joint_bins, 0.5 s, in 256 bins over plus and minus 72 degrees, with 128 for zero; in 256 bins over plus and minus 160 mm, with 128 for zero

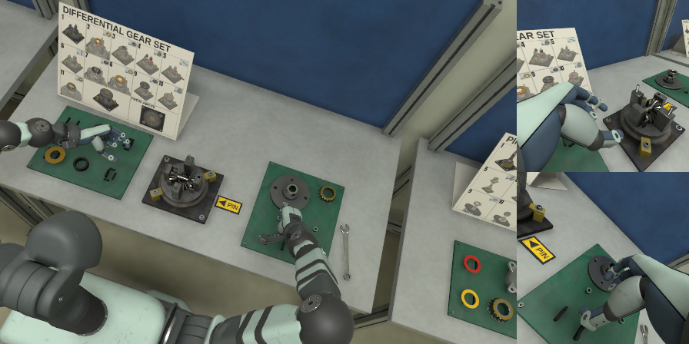R joints 167 34 -19 129 -5 0 -36, 436 -296 978, -1 20 -98, 99 11 2, 31, tips 14 7 102, 13 64 92, 6 37 62, -8 34 55. L joints 138 73 44 123 24 -14 -24, 455 164 1044, -13 -73 -67, -98 18 0, 22, tips 12 -15 104, 13 -63 105, 5 -37 62, -8 -34 56. Torso joints 714. Base. Camera 33 -221 2039, 45 2 -89, 31 -94 13

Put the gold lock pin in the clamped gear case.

114 116 88 111 88 119 104 51 129 140 123 128 124 128 128 128 128 128 128 128 128 128 128 128 128 128 128 71 128 128 128 128 128 128 128 128 128 128 128 128 128 128 128 128
